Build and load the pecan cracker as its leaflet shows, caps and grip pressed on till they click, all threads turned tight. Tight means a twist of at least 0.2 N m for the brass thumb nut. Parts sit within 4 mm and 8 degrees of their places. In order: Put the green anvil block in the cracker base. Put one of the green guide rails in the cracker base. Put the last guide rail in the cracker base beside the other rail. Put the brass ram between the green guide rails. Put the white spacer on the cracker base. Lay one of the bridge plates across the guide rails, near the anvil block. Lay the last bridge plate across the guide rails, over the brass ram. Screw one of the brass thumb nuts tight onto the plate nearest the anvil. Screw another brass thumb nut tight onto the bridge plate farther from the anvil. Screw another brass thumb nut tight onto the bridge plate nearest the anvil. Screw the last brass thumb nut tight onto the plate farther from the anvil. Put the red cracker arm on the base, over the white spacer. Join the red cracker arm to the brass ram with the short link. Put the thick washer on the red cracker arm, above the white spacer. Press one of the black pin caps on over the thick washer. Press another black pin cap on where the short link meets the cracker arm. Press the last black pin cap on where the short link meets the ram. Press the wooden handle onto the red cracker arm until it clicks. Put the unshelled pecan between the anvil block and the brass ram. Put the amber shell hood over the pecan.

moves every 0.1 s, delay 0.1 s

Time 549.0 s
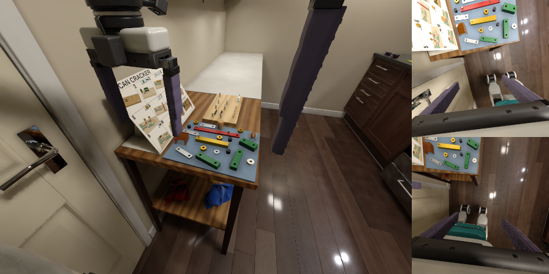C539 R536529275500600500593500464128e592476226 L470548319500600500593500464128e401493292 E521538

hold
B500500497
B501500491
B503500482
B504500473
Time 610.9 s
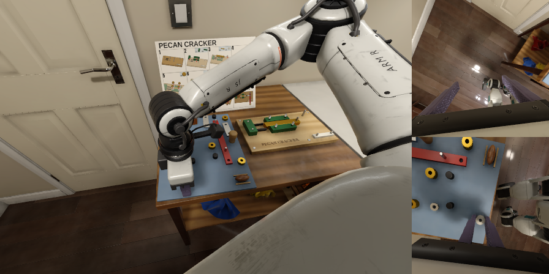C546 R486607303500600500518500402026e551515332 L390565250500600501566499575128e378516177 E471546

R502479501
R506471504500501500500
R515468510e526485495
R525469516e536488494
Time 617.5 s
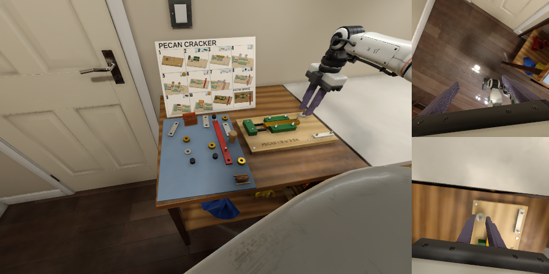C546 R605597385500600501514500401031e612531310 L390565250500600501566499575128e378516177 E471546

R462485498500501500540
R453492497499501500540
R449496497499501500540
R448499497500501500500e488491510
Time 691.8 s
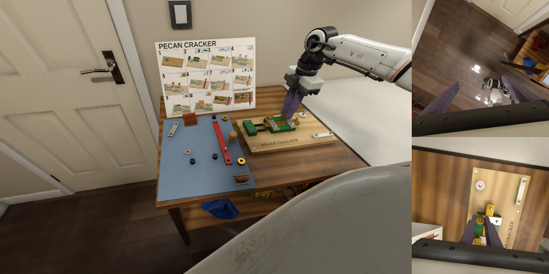C546 R582598377500600500507500400024e613534309 L390565250500600501566499575128e378516177 E471546

R499500501500554500500
R499500501501553500500
R499500501501553500500
R499500501501554500500
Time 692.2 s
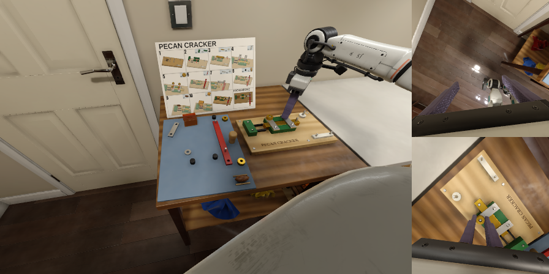C546 R582598377500600500431500427024e613533309 L390566250500600501566499575128e378516177 E471546

R499500501501554500500
R499500501501554500500
R500500501501554500500e499497499
R500500501500553500500
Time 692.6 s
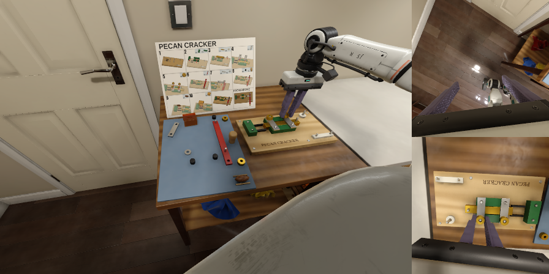C546 R582598377500600500400500502024e613534309 L390566250500600501566499575128e378516177 E471546

R500500501500553500500
R500500501501554500500
R500500501500554500500
R500500501500554500500
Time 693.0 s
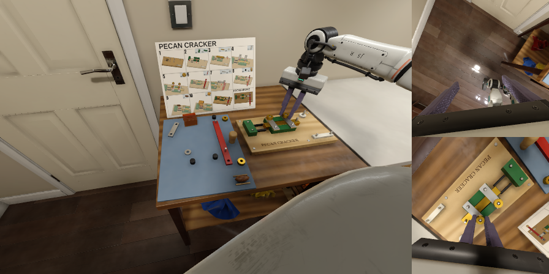C546 R582598377500600500434500575024e613533309 L390566250500600501566499575128e378516177 E471546

R500500501500554500500
R500500501500552500500
R500500501500544500500
R500500501500534500510e499496500 Le500501500
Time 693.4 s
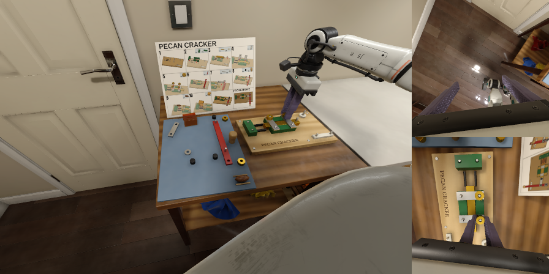C546 R582598377500600500510500600024e613534309 L390565250500600501566499575128e378516177 E471546

R500500501500519500506
R500500501500506500500
hold
hold
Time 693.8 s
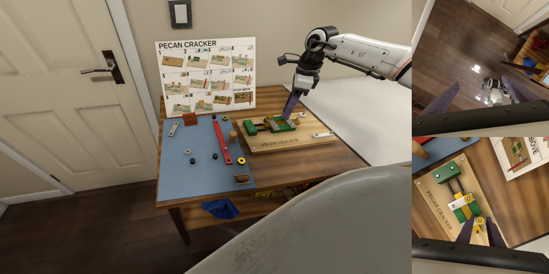C546 R582598378500600500541500591034e613532309 L390565250500600501566499575128e378516177 E471546

hold
R500500499500498499500
R500500499500486499500
R500500500500472500500
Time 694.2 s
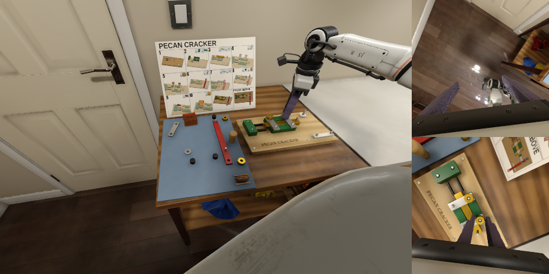C546 R582598378500600500540500592030e613532309 L390565250500600501566499575128e378516177 E471546

R501500500500460500500
R501500500500451500500
R500500500500447500500
R500500500500446500500
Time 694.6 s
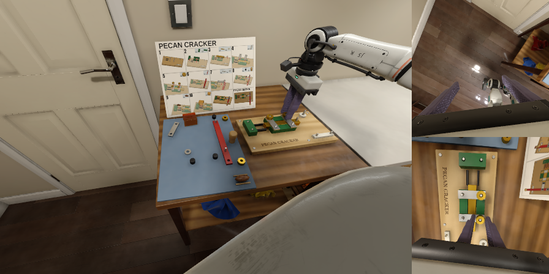C546 R582598377500600500483500599030e613533309 L390565250500600501566499575128e378516177 E471546

R500500500500446500500
R500500500500446500500
R500500500500447500500
R500500500500447500500e499497499
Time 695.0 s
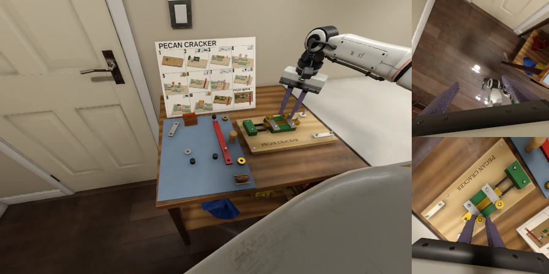C546 R582598378500600500416500554030e613533309 L390565250500600501566499575128e378516177 E471546

R500500500500446500500
R499500500500446500500
R500501500500446500500
R500500500500447500500
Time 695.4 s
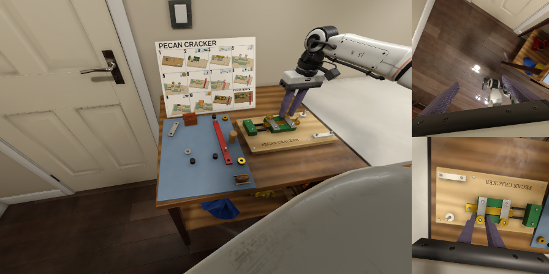C546 R582598377500600500403500474030e613533309 L390565250500600501566499575128e378516177 E471546

R500499500500447500500
R500500500500446500500
R500500500500446500500
R500500500500447500500
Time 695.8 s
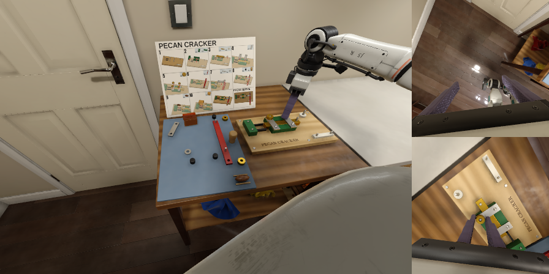C546 R582598378500600500454500411030e613533309 L390565250500600501566499575128e378516177 E471546

R500500500500447500500e499497500
R500500500500446500500
R500500500500446500500
R501501500499447500500
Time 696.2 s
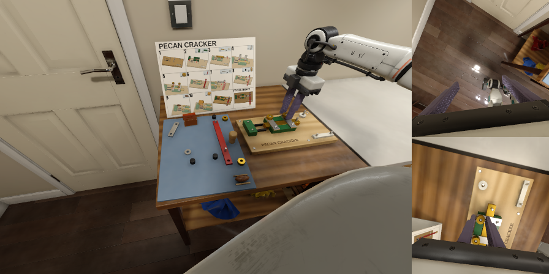C546 R582598378500600501534501406030e613533309 L390565250500600501566499575128e378516177 E471546

R500500500500447500500
R499500500500448500500
R500500500500455499500
R500499500500465500500
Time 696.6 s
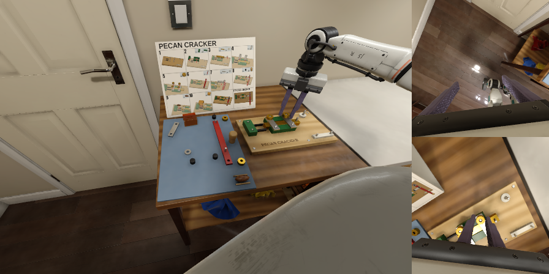C546 R582598377500600500592500461030e613533309 L390565250500600501566499575128e378516177 E471546

R500500500500481500500
hold
hold
R500500500500500500480
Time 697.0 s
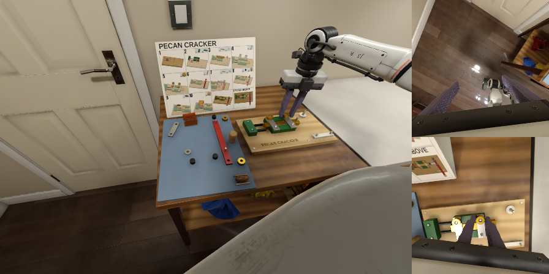C546 R582598378500600500600500492030e613534309 L390565250500600501566499575128e378516177 E471546

hold
hold
hold
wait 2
R500500500500514500500
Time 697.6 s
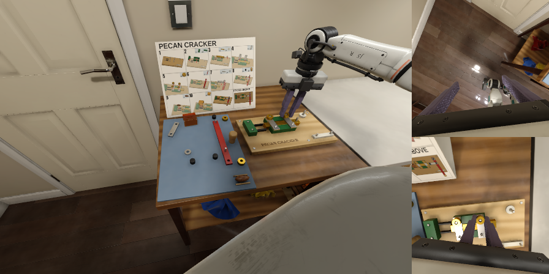C546 R582598378500600500600500492023e613534309 L390565250500600501566499575128e378516177 E471546

R500500500500529500500
R500500500500541500500e499497499
R499500500500550500500
R499500500500553500500
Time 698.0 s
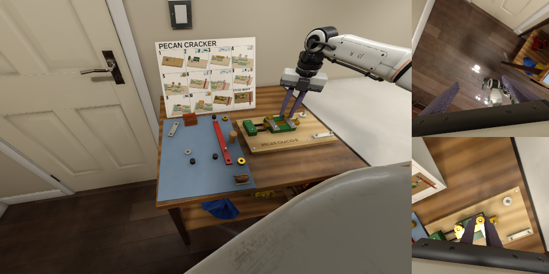C546 R582598378500600500589500455023e613533309 L390565250500600501566499575128e378516177 E471546

R499500500500553500500
R499500500500553500500
R499500500500554500500
R499500501500554500500
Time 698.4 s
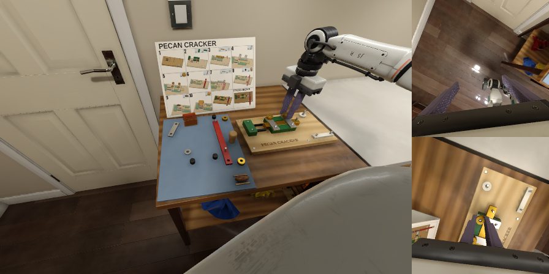C546 R582598377500600500527500404023e613533309 L390565250500600501566499575128e378516177 E471546

R499500501500553500500
R499500501500553500500e500497500 Le500501500
R499500501501554500500
R499500501501554500500
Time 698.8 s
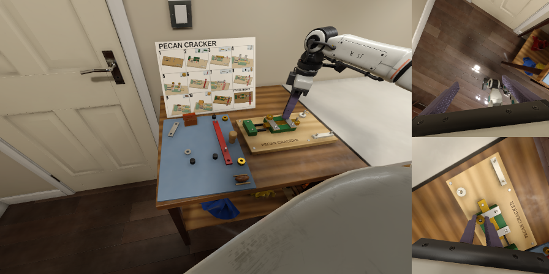C546 R582598377500600499448500415023e613533309 L390565250500600501566499575128e378516177 E471546

R499500501501554500500
R499500501501554500500
R499500501501553500500
R500500502501553500500
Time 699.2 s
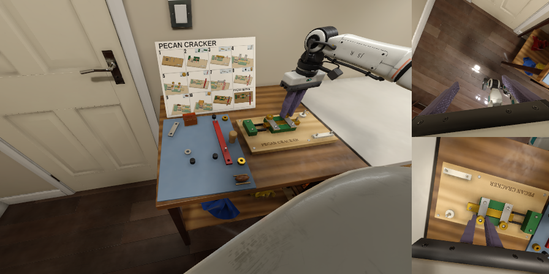C546 R582598377500600500402500482023e613533309 L390565250500600501566499575128e378516177 E471546

R500500502500554500500e499497500
R500500502500554500500
R500500501501554500500
R500500501501554500500
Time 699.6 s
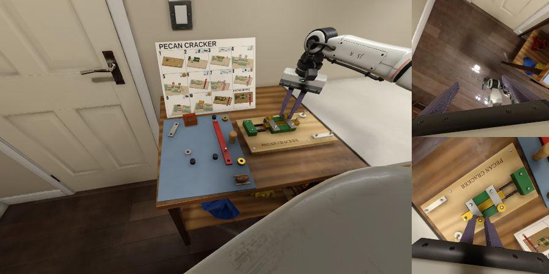C546 R582599377500600499420500560023e613533309 L390566250500600501566499575128e378516177 E471546

R500500501500554500500
R500500501500555500500
R499500501500553500500
R499500501500545500500
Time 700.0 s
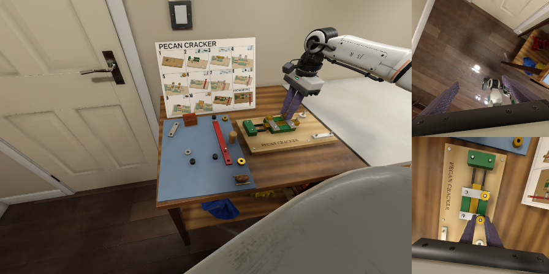C546 R582599377500600500490500599024e613534309 L390566250500600501566499575128e378516177 E471546

R500500501500535500500
R500500501500519500500
R500500501501506500500
hold
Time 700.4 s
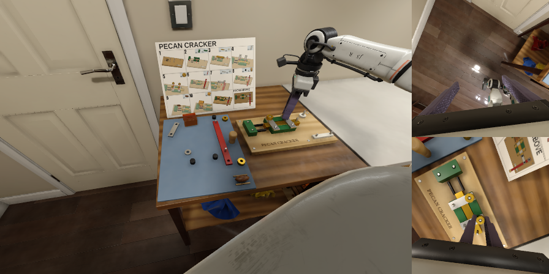C546 R582599377500600500540500592024e613534309 L390566250500600501566499575128e378516177 E471546

hold
R500500501500501500510
R500500501500501500506
hold
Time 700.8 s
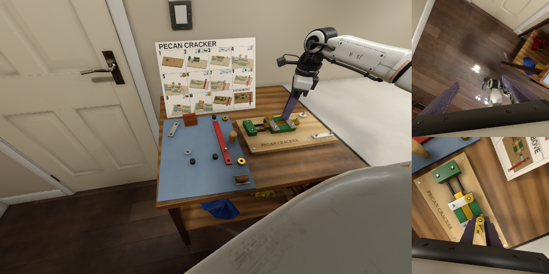C546 R582599377500600500541500591023e613534309 L390566250500600501566499575128e378516177 E471546

hold
hold
hold
R500499499500499500500
R500496499500494500500
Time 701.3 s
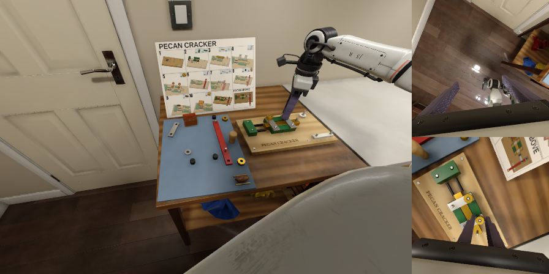C546 R582598378500600500542500591029e613534309 L390566250500600501566499575128e378516177 E471546

R500493500500489500505
R499489499500480500500
R496486496500471500500
R491487491500465500500
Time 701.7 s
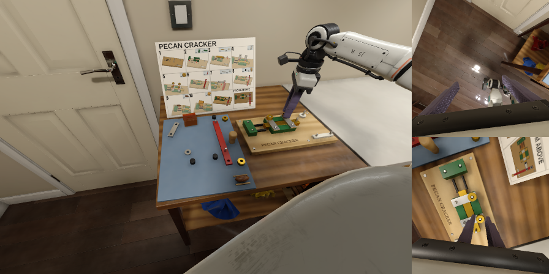C546 R582595377500600500524500597034e613533309 L390566250500600501566499575128e378516177 E471546

R486491485500462500500
R480494480500460500500
R477496476500460500500
R475497475499460500500
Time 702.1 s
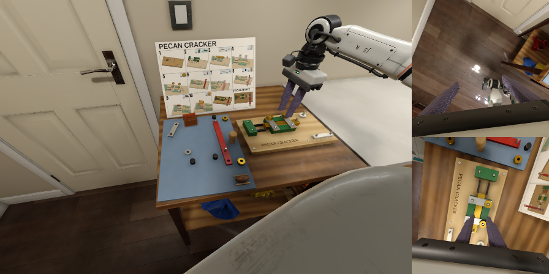C546 R575591371500600501467499594034e614534307 L390566250500600501566499575128e378516177 E471546

R475499475499460500500
R475500475499461500500
R475500475500461500500
R474500475500460500500
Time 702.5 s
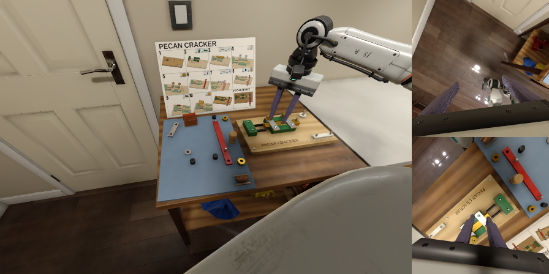C546 R564590360501600500418500557034e615534306 L390566250500600501566499575128e378516177 E471546

R475500475499460501500
R475500475499460501500e496496503
R474500475499461500500e495495505
R474500475499461500500e494496507
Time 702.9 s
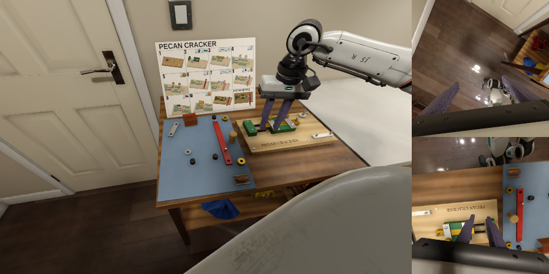C546 R553590349500600501400500499034e615533307 L390566250500600501566499575128e378516177 E471546

R475500475499460500500
R475501475500460500500
R475503476500461501500
R477505478499465501500
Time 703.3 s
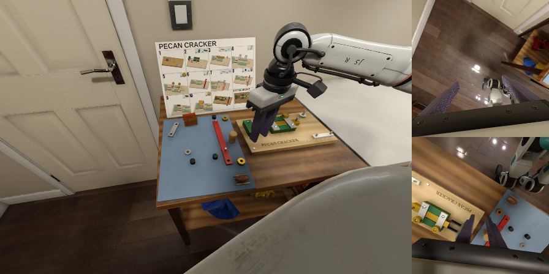C546 R541590338501600501419501441034e611532311 L390565250500600501566499575128e378516177 E471546

R480507480499470500500
R484510483499479500500
R487512487499487500500
R492512492
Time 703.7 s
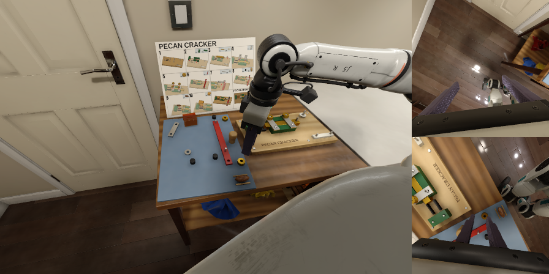C546 R532593329501600500454501411034e606531316 L390566250500600501566499575128e378516177 E471546

R496511497500499501500
R498509499
R500506500
R500503500
